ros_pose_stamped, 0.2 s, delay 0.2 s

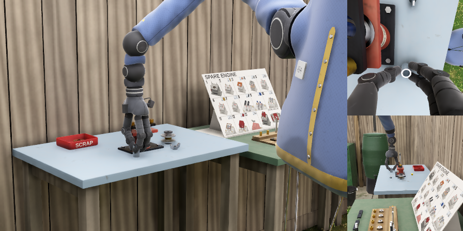R 432 -732 839, -2 3 -100, -44 90 3, 16, tips 0 -21 177, 15 17 178, -15 18 178. Base. Camera 773 1176 1322, -24 -95 -19, -97 24 1
pose: {position: {x: 0.4320, y: -0.7317, z: 0.8388}, orientation: {x: 0.227, y: -0.974, z: -0.016, w: 0.004}}
gripper: {position: 0.0159}
thumb: {thumb_x: 0.0000, thumb_y: -0.0209, thumb_z: 0.1766}
index: {index_x: 0.0152, index_y: 0.0171, index_z: 0.1778}
middle: {middle_x: -0.0152, middle_y: 0.0178, middle_z: 0.1784}
base: {forward: 0.0000, left: 0.0000, turn_left: 0.000}

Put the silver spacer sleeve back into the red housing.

pose: {position: {x: 0.4320, y: -0.7317, z: 0.8387}, orientation: {x: 0.227, y: -0.974, z: -0.016, w: 0.004}}
gripper: {position: 0.0000}
thumb: {thumb_x: 0.0000, thumb_y: -0.0161, thumb_z: 0.1746}
index: {index_x: 0.0152, index_y: 0.0133, index_z: 0.1766}
middle: {middle_x: -0.0152, middle_y: 0.0134, middle_z: 0.1764}
base: {forward: 0.0001, left: -0.0001, turn_left: 0.000}
